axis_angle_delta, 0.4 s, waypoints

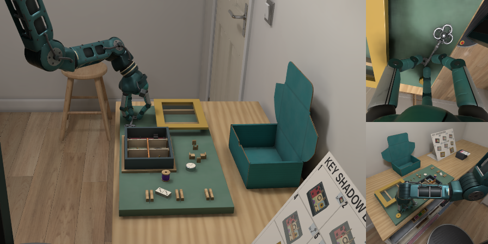R 325 313 40, 0 0 -100, -100 -7 0, 24, tips 0 -20 153, 18 10 153, -18 10 152. Base. Camera 717 -1176 803, -13 88 -45, 98 17 5

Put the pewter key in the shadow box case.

position: 0.0 0.0 0.0; gripper: 0.8; thumb: 0.0 0.7 0.0; index: -0.8 -0.5 0.0; middle: 0.6 -0.4 0.0
base: 0.0 0.0 0.0
